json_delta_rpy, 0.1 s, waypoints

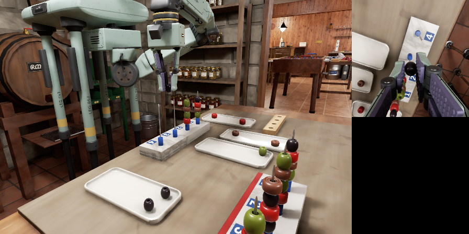R 588 -191 206, 1 -1 -100, -95 -31 -1, 16. Base. Camera 942 -661 291, -55 78 -29, 82 57 -3

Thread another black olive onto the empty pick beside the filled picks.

{"arm": {"position": {"x": -6.1, "y": 26.2, "z": -5.0}, "rotation": {"roll": 0.5, "pitch": 0.5, "yaw": -0.2}, "grip": 0.11}, "base": {"forward": -0.7, "left": 0.1, "turn_left": 0.0}}
